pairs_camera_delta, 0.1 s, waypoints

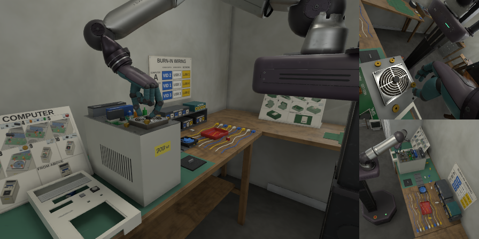R -98 -22 570, -1 96 27, 99 4 -12, 24, tips 15 27 125, 24 67 126, 7 66 126, -10 40 66, -21 39 60. Base. Camera 422, 0 -97 -26

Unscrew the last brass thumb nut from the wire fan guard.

position x=+1 y=+16 z=+6 rotation rx=-0.3 ry=+27.7 rz=+6.8 grip=+1 thumb thumb_x=+0 thumb_y=+0 thumb_z=+0 index index_x=+0 index_y=+0 index_z=+0 middle middle_x=+0 middle_y=+0 middle_z=+0 ring ring_x=+0 ring_y=+0 ring_z=+0 little little_x=+0 little_y=+0 little_z=+0 | base forward=+0 left=+0 turn_left=+0.0
